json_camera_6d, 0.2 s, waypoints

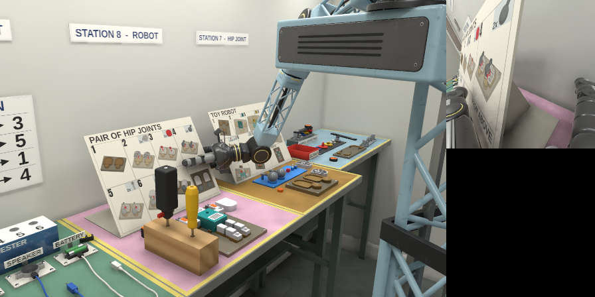R -140 49 1327, -98 16 -10, -10 0 100, 152, tips 0 -112 163, 30 110 169, 0 126 155, -30 127 155. Camera 510, 1 -96 -27
{"arm": {"position": [-0.140, 0.049, 1.327], "rotation": [-0.159, -0.987, -0.014, -0.099, 0.002, 0.995], "gripper": 0.152, "thumb": [0.000, -0.112, 0.163], "index": [0.030, 0.110, 0.169], "middle": [0.000, 0.126, 0.155], "ring": [-0.030, 0.127, 0.155]}}

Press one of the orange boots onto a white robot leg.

{"arm": {"position": [-0.140, 0.053, 1.329], "rotation": [-0.162, -0.987, -0.015, -0.094, 0.000, 0.996], "gripper": 0.152, "thumb": [0.000, -0.113, 0.163], "index": [0.030, 0.109, 0.169], "middle": [0.000, 0.126, 0.156], "ring": [-0.030, 0.126, 0.155]}}
